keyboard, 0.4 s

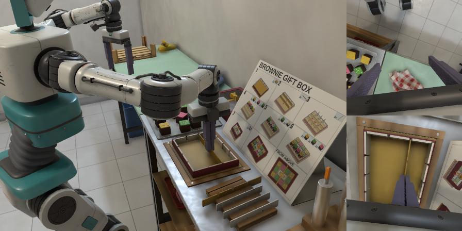R 80 589 873, 0 100 0, 95 0 31, 1. L -260 424 1273, 0 100 0, -72 0 69, 128. Base. Camera 620, -4 47 88, 100 8 0

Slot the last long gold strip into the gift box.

R> f1 z15
